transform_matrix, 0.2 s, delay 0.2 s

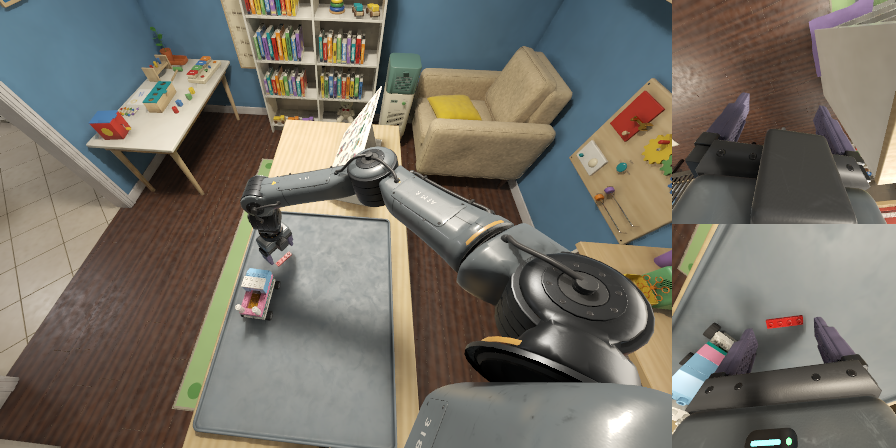R 570 -252 67, 2 0 -100, -8 -100 0, 80. L 207 611 97, 0 0 -100, 0 -100 0, 94. Base. Head -55 58. Camera 200 -57 826, 31 -44 -85, -82 -58 0
right matrix: 0.997 -0.078 0.017 0.570 -0.078 -0.997 0.001 -0.252 0.017 -0.003 -1.000 0.067; gripper: 0.080
left matrix: 1.000 0.000 0.000 0.207 0.000 -1.000 0.001 0.611 0.000 -0.001 -1.000 0.097; gripper: 0.094
base: 0.000 0.000 0.000
head: -0.958 1.007

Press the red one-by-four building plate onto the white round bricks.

right matrix: 0.992 -0.125 -0.003 0.570 -0.125 -0.992 0.002 -0.252 -0.003 -0.002 -1.000 0.066
left matrix: 1.000 0.000 0.000 0.207 0.000 -1.000 0.000 0.611 0.000 0.000 -1.000 0.098
